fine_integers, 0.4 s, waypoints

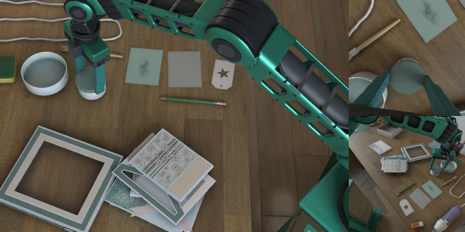R 499 -787 53, 7 0 -100, 8 100 0, 76. Camera 944 -13 1283, -36 -38 -85, -73 68 1
49853,-78717,5291,1302,30689,-15,7627

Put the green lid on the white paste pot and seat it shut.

49793,-78699,3395,1303,30688,-16,6007
